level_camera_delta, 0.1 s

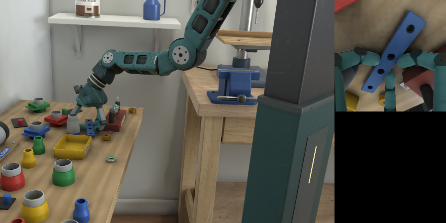R -224 499 1207, 0 100 0, 97 0 24, 29, tips 0 -26 136, 18 10 136, -18 10 136. Base. Camera 501, 2 33 94, 100 -6 0

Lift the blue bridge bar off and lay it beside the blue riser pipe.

R500503500500500500499 B500500500
